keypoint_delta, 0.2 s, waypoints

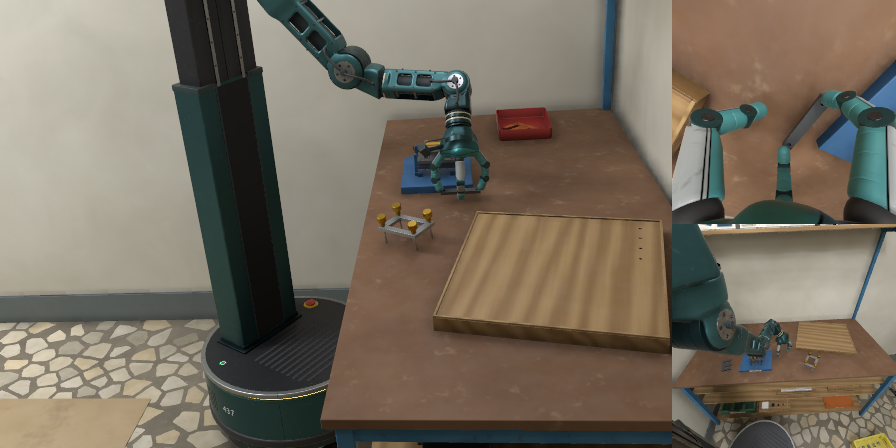R 225 730 1709, 0 100 0, 13 0 99, 79, tips 0 -31 150, 50 29 152, -48 28 153. Base. Camera 774, -4 42 91, 99 10 0

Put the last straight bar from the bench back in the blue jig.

R494487515502500515498500486t500500500i481489498m518489497 B500500500
